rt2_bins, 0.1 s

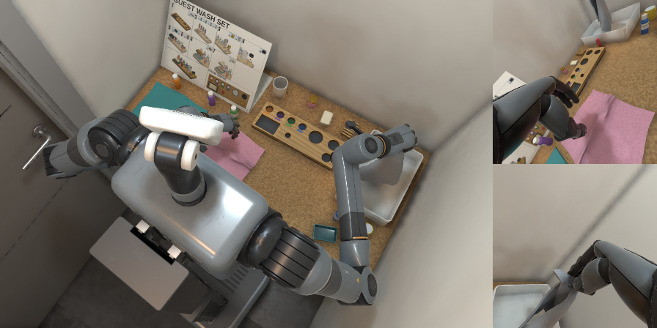R 605 -292 299, 36 -22 -91, 77 -47 42, 1, tips 14 36 124, 24 52 126, 6 56 126, -13 47 121. L 344 179 161, -1 0 -100, -91 42 1, 45, tips 17 -16 123, 26 -77 125, 6 -77 124, -15 -77 121. Base. Camera -70 -226 1408, 29 22 -93, 60 -80 0

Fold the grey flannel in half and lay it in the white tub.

0 125 129 137 124 122 129 255 128 128 128 128 128 128 128 128 128 128 128 128 128 128 128 128 128 128 136 128 128 128 128 128 128 128 128 128 128 128 128 128 128 128
